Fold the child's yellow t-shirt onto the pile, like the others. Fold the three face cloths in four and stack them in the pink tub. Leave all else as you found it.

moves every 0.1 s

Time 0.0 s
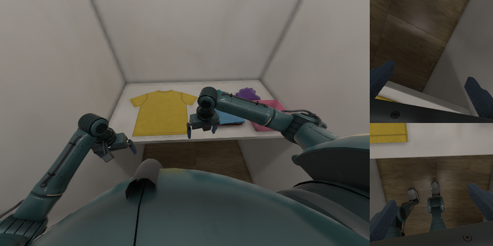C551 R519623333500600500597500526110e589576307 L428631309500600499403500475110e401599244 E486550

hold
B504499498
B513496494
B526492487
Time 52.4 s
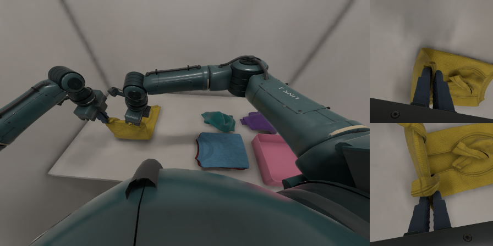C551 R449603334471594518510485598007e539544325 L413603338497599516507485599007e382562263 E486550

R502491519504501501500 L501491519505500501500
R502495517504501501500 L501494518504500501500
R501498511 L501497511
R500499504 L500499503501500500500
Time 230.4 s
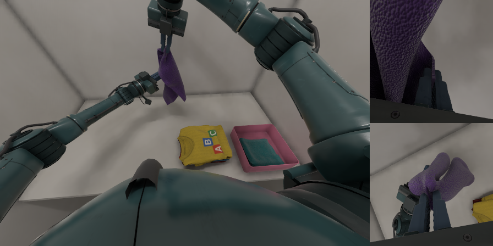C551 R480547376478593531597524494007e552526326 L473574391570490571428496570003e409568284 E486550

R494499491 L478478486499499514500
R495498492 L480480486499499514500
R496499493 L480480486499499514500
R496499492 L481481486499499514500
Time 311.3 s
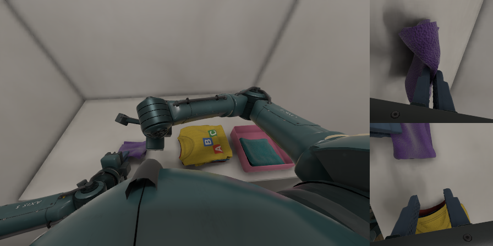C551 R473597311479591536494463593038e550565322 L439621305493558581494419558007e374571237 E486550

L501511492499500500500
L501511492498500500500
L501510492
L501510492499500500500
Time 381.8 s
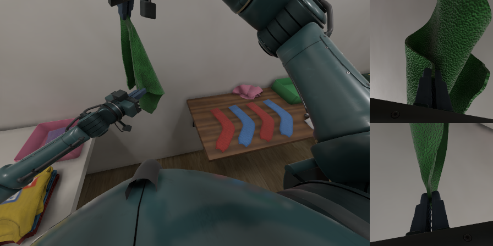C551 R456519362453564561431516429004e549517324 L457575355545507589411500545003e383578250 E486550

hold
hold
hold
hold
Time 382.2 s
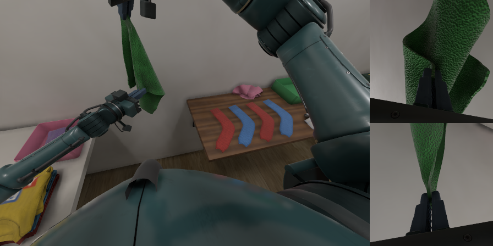C551 R456519362453564561431516429004e549517324 L457575355545507589411500545003e383578250 E486550

hold
hold
hold
hold
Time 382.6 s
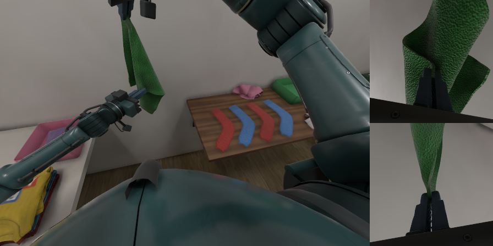C551 R456519362453564561431516429004e549517324 L457575355545507589411500545003e383578250 E486550

hold
hold
hold
hold
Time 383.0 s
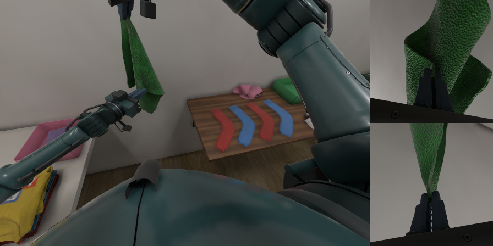C551 R456519362453564561431516429004e549517324 L457575355545507589411500545003e383578250 E486550

hold
hold
hold
hold
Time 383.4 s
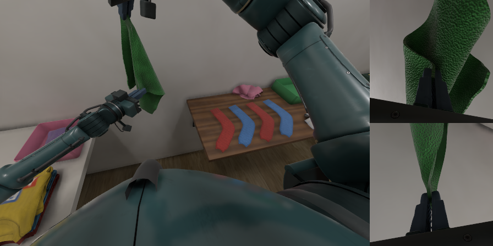C551 R456519362453564561431516429004e549517324 L457575355545507589411500545003e383578250 E486550

hold
hold
hold
hold
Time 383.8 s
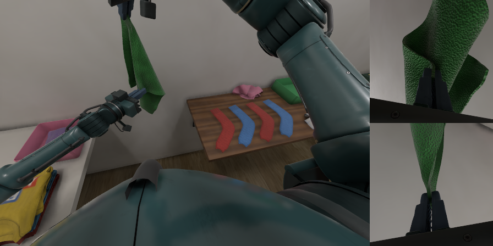C551 R456519362453564561431516429004e549517324 L457575355545507589411500545003e383578250 E486550

hold
hold
hold
hold
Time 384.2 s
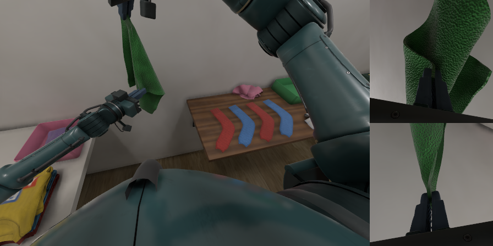C551 R456519362453564561431516429004e549517324 L457575355545507589411500545003e383578250 E486550

hold
hold
hold
hold
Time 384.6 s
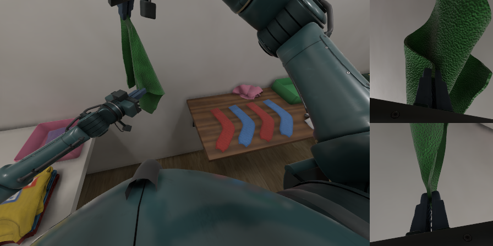C551 R456519362453564561431516429004e549517324 L457575355545507589411500545003e383578250 E486550

hold
hold
hold
hold
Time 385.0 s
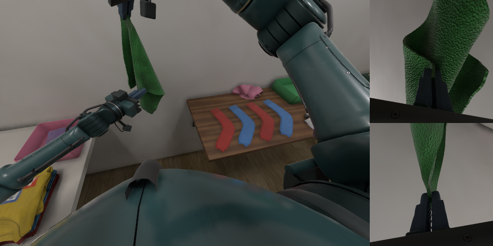C551 R456519362453564561431516429004e549517324 L457575355545507589411500545003e383578250 E486550

Le505510497
Le510518495
Le513521494
Le514519494
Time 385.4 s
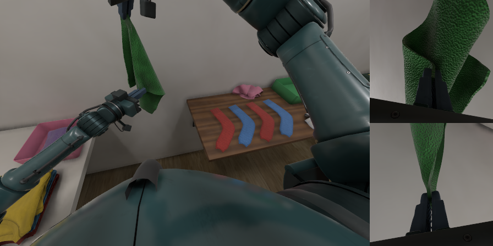C551 R456519362453564560431516429004e549517324 L457575355545507589411500545003e387584248 E486550

Le515519494
Le516520495
R500501499500501501500 L499500500500500501500e511514496
R500500498499503502500 L497500499500501502500e501502498
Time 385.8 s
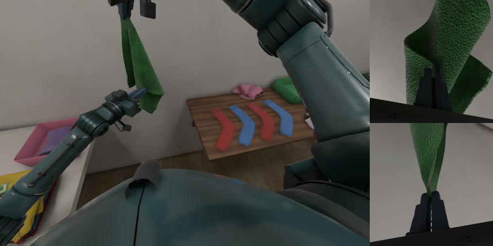C551 R456519362453564561430516430004e549517324 L457575355545507589411500545003e392591246 E486550

R501500497498505502500 L496499497499502503500
R501501496498506503500 L495499496498502504500
R502502495497507503500 L494499496498502505500
R502502495497508504500 L494500495498503506500
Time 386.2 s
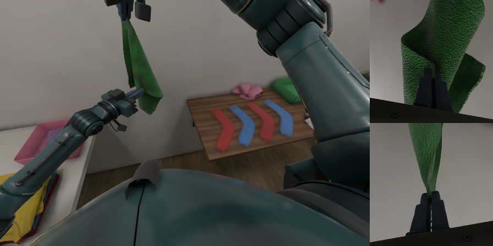C551 R457520361456564562424510436004e549517324 L455574353547512588412496548003e388587246 E486550

R502501494497509504500 L493500495498503506500
R502502494496510504500 L491499495498503506500
R503502494496511505500 L491498494498503507500
R503503493496512505500 L490498494497504507500
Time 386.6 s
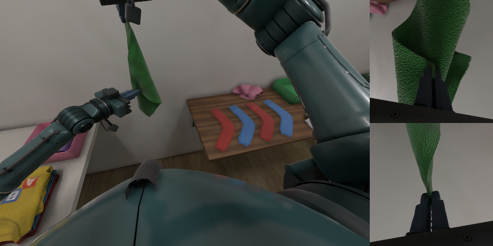C551 R458520358461565565415502447004e547516324 L452574351549519585415490552003e381578245 E486550

R503503492495512505500 L488498493497504507500
R503503492495512506500 L487498493497504508500
R504503493495513506500 L487498493497504508500
R505505493495514506500 L487497493497504509500
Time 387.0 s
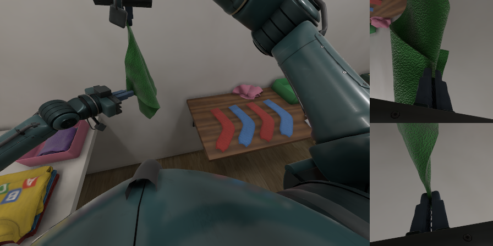C551 R459522355467567567407491464004e545516323 L446573348551528581419483557003e374566243 E486550

R505505492495514506500 L486496492497504509500
R505505491495514506500 L485496492497504509500
R505506491494515507500 L484495492497505509500
R505507491494515507500 L483494492496505510500
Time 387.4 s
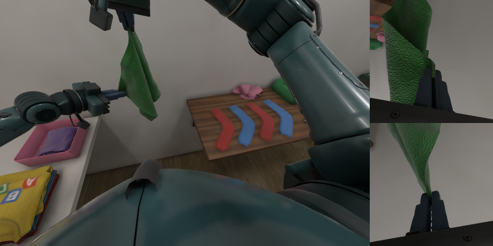C551 R461524351475569568403480485004e543517323 L440571345552538576426476562003e370557240 E486550

R506508492494515507500e497498499 L483494492496505510500
R506508491494516507500e499493498 L484493492496505510500
R506508491494516507500e500490497 L484492492497505510500
R505509491494516507500e500490497 L483491492497505510500
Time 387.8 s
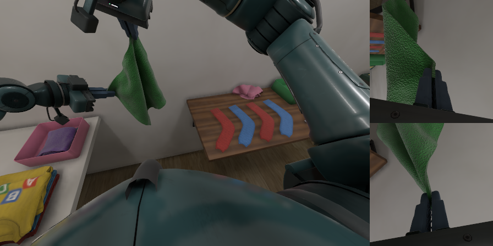C551 R464527348483573567405469510004e542515322 L433569341551550570435469569003e368551238 E486550

R505510492494516507500e501491497 L483491492496504510500
R504511491494515507500e500489496 L484490492496504510500
R503511491494515507500e500490496 L485490493496505510500
R503511491494516508500e499492497 L485489493496505510500
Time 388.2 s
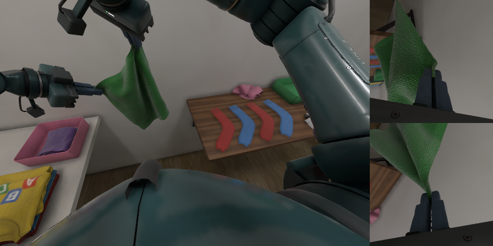C551 R466532344491577563414462534004e542510321 L426564338547561564444465575003e367547237 E486550

R502511491494516508500e499492497 L486489493497505509500
R502511492494516507500e499491496 L486489493497505509500
R501510492494515507500e499492496 L487490493496504510500
R501511492494515507500e499491496 L488490493496504510500
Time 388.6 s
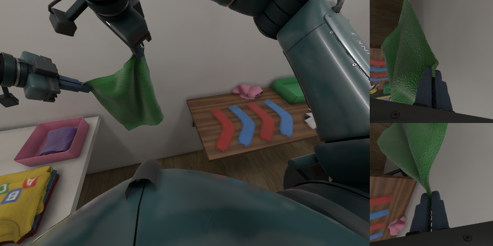C551 R467537340496581558429457556004e542507320 L420560335542570557455462580003e367544238 E486550

R500510492494515507500e499490495 L489490493497504509500
R500509493495514506500e498490495 L490490494497504509500
R499509493495513506500e498493496 L491491494497504509500
R499509493495513506500 L491491494497504508500
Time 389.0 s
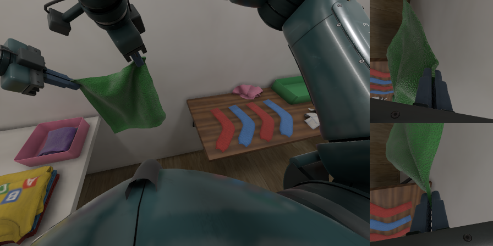C551 R467541337500585552447456572004e541503318 L416555332536578552465460585003e368540240 E486550

R499508494495512506500 L491493494497504508500
R498507494495512506500 L492492494497504508500
R499507494496512505500 L494493495497504507500
R499507495496511505500 L494494495497503507500
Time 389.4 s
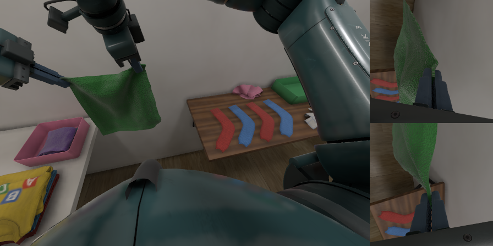C551 R466544335501589546465457583004e540505318 L412552329529584546474461588003e368538242 E486550

R498506495496510505500 L494494495497503506500
R498505496496509505500 L494495496498503506500
R499504496497509504500 L495495496498503506500
R499504497497508504500 L496496496498502505500
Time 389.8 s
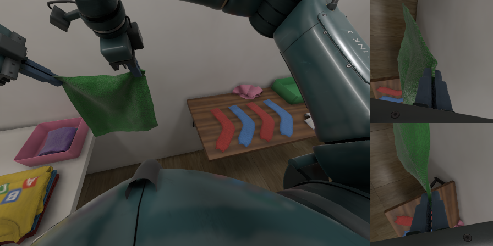C551 R466547333501591541480460589004e539507319 L410550327524588542481462590003e369536244 E486550

R499503497497507503500 L497497497498502504500
R499503497498506502500 L497497497499502504500
R499502498499504502500 L497498498499502503500
hold
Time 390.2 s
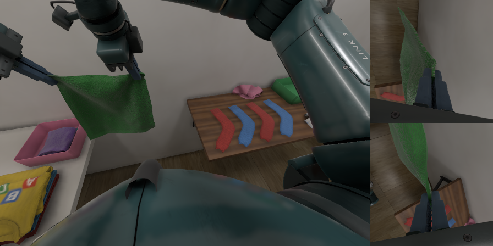C551 R465548332501592538489462592004e538508319 L408549326520590540486463592003e369535245 E486550

hold
hold
hold
hold
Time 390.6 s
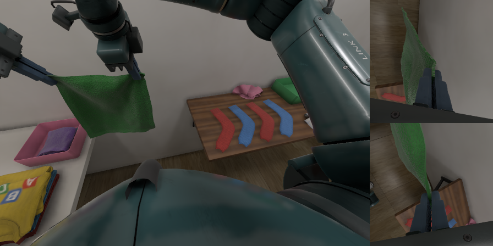C551 R465548332501592538490462592004e539508319 L408549326520590539486463592003e369535245 E486550

hold
B501500502
B502500506
L500500500 B503499512
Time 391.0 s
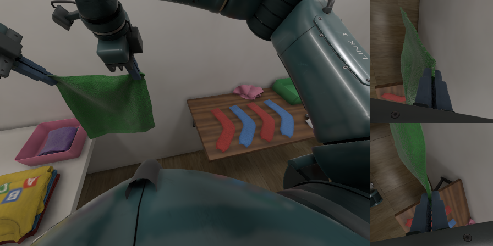C551 R465548332501592538490462592004e539508319 L408548326520590539486463592003e369535245 E486550

B505499518
B507498525
B508498531
B510498538
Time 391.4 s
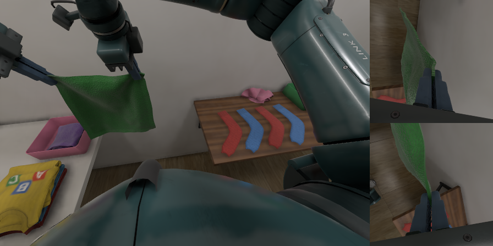C551 R465548332501592538490462592004e537508320 L408548326520590539486463592003e369535244 E486550

B512498543
B513498549
B514497554
B516497559
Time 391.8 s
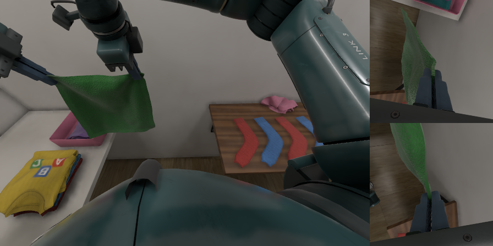C551 R465548332501592538490462592004e539508319 L408549326520590539486463592003e369535245 E486550

B518497564
B519497568
B519497571
B520496575
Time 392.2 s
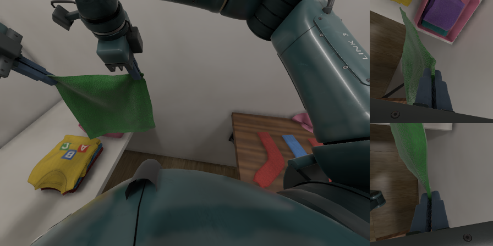C551 R465548332501592538490462592004e539508319 L408549326520590539486463592003e369535245 E486550

B521496578
B522496581
B523497583
B523497585
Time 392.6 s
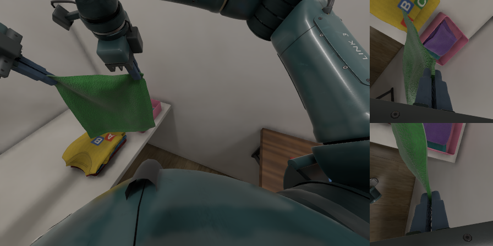C551 R465548332501592538490462592004e538508319 L408548326520590539486463592003e369535245 E486550

B523496586
B523496585
B524496587
B524497586
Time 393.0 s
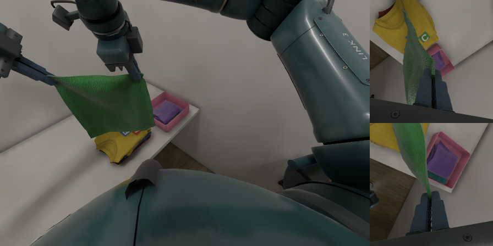C551 R465548332501592538490462592004e538508319 L408548326520590539486463592003e369535245 E486550

B523497585
B523496585
B522496582
B522496580
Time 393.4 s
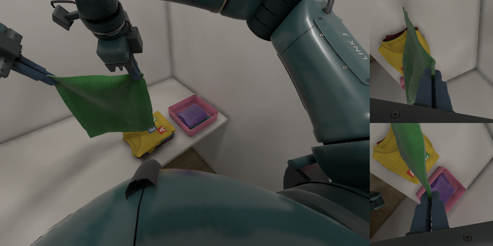C551 R465548332501592538490462592004e539508319 L408548326520590539486463592003e369535245 E486550

B521497578
B520497575
B519497571
B518497567
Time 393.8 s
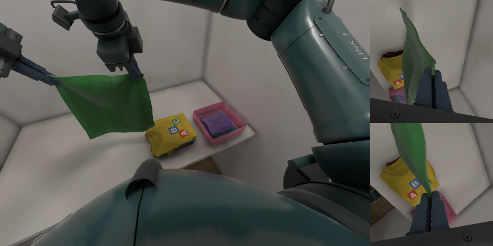C551 R465548332501592538490462592004e536508321 L408549326520590539486463592003e369535242 E486550

B517497563
B516497558
B515497553
B513497548
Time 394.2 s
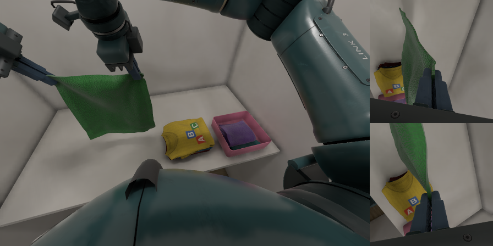C551 R465548332501592538490462592004e539508319 L408548326520590539486463592003e369535245 E486550

B511498543
B510498537
B508498531
R500500500 B506498523
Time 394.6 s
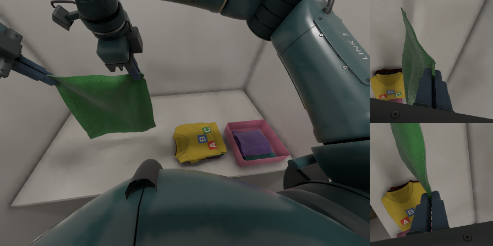C551 R465548332501592538490462592004e539508319 L408549326520590539486463592003e369535245 E486550

B505499518
B503500511
hold
hold
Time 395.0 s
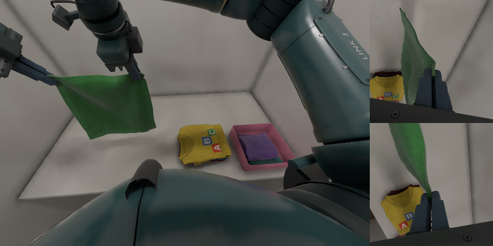C551 R465548332501592538490462592004e539508319 L408549326520590539486463592003e369535245 E486550

hold
hold
hold
hold
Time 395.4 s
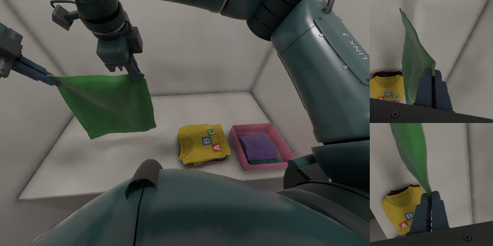C551 R465548332501592538490462592004e539508319 L408549326520590539486463592003e369535245 E486550

hold
hold
hold
hold
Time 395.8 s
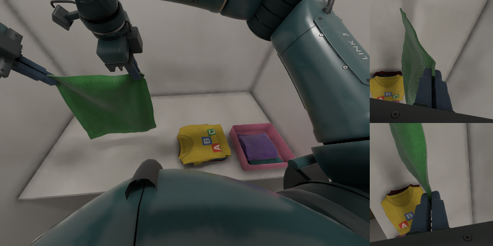C551 R465548332501592538490462592004e539508319 L408549326520590539486463592003e369535245 E486550

hold
hold
hold
hold
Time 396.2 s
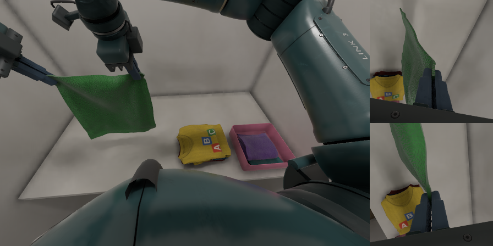C551 R465548332501592538490462592004e539508319 L408549326520590539486463592003e369535245 E486550

hold
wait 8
R496504491498500500500 L496504491498500500500
R492509483497500500500 L491509483497500500500
R490511480497500499500 L489511479497500500500
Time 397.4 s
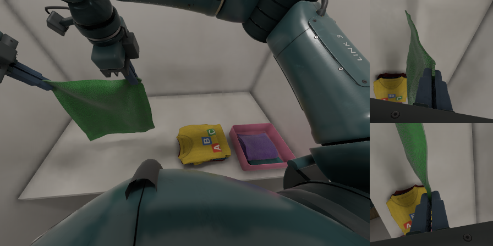C551 R463550327501593536490465593004e537508319 L406551321520591537487465593003e368535242 E486550

R491510482496500499500 L490511481496500500500
R492510484496500500500 L491510484496500500500
R492511486496500500500 L491510485496500500500
R492511487496499500500 L491510486496500500500
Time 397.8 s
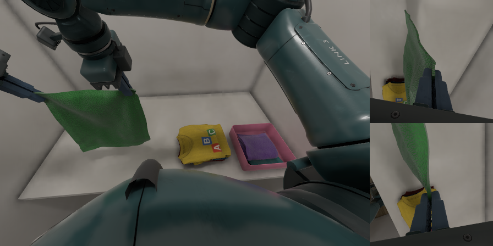C551 R460555320502595530489470595004e532511319 L402555314520593532487470595003e366537235 E486550

R492510488496500500500 L491510487496500499500
R493510490496500500500 L492511489496500499500
R494510491496500499500 L493511491496500500500
R494510492496500499500 L494510492496500500500
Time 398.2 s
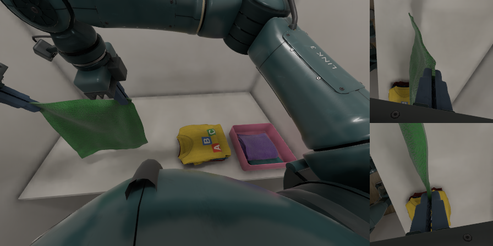C551 R457559316503597525489476596004e529513319 L399560310520594527487475596003e366538230 E486550

R495510493496500500500 L494510493496500500500
R495510495497500500500 L495510494496500500500
R496510496497500500500 L496510495496500500500
R497511496496500499500 L496510495496500500500
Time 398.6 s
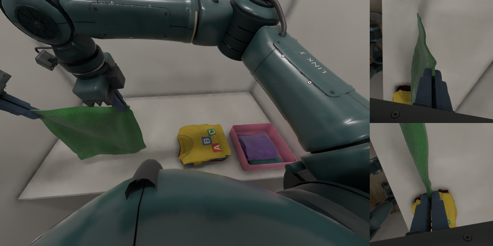C551 R455563314503598520489481597004e527516319 L397564307521595522487481597003e366538229 E486550

R498510497496500499500 L496510496496500500500
R498510498496499500500 L498510497496500500500
R499510498496499500500 L499510499496500500500
R500510500497500500500 L499510501497500500500
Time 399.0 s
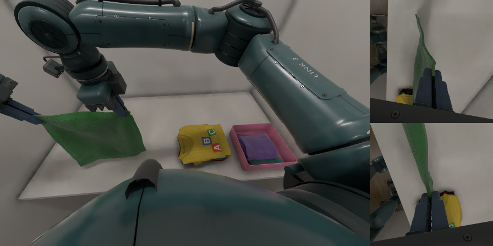C551 R454568313503599514488486598004e526520319 L396568306521596516487486598003e366539229 E486550

R500510503 L499510503498500500500
R499510506499500500500e501503501 L500509505498500500500
R499509508498500500500 L500509507
R499509510 L499510509498500500500
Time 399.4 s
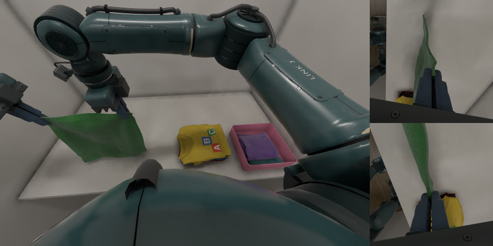C551 R454572315503599512488489599004e526522320 L396572309521597514487488598003e366540231 E486550

R499510511498500500500 L499510511
R499510514 L499509514498500500500
R498509517499500500500 L498509517
R498509521499500500500 L498510521498500500500
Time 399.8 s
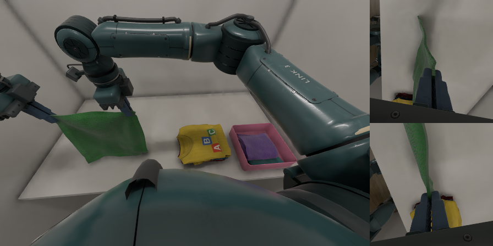C551 R453576322504599510488490599004e526525321 L395576315521597512487491599003e367542237 E486550

R498510524498500499500 L497510524e506500523
R498512526 L497511525499500500500
R497512525499500500500 L497511525499501500500
R497513524 L498514525
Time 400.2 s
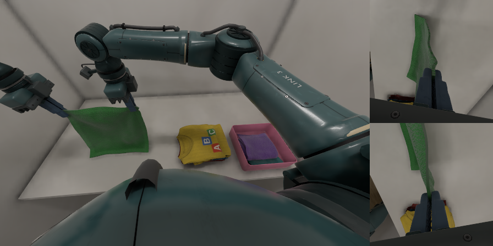C551 R452581332504600507488493599004e525529321 L394581326522597509488493599003e370543247 E486550

R497514524 L498515524
R497516525 L497516524
R498518524 L497517524
R498519523 L497518523
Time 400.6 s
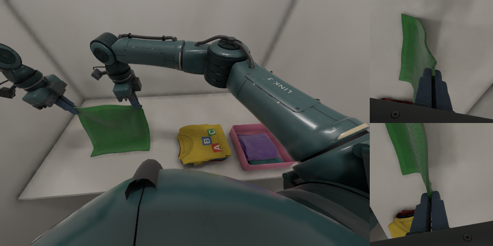C551 R451588343504600507488493599004e522533320 L393589336522597510488493599003e374546256 E486550

R498519522 L498519522
R498518521501500500500 L498519521
R498518520 L498518521501499500500
R498519520502500500500 L498518520502499500500
